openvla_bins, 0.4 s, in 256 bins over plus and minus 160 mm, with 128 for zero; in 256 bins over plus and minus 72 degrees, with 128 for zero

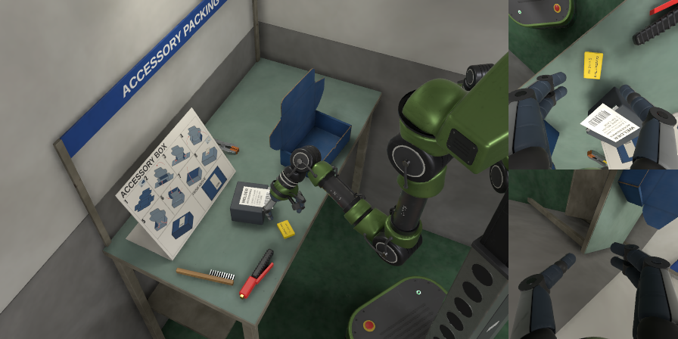R 642 -249 1840, -62 13 77, -76 -31 -57, 51, tips 0 -35 146, 12 33 147, -12 33 147. L 97 136 1638, 5 65 76, -92 32 -21, 77, tips 0 48 145, 12 -47 147, -12 -47 147. Base. Camera 2259, -5 -65 -76

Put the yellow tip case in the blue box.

129 127 130 128 128 128 102 128 128 128 128 128 128 128 128 128 129 127 129 128 128 128 156 128 128 128 128 128 128 128 128 128 128 130 127
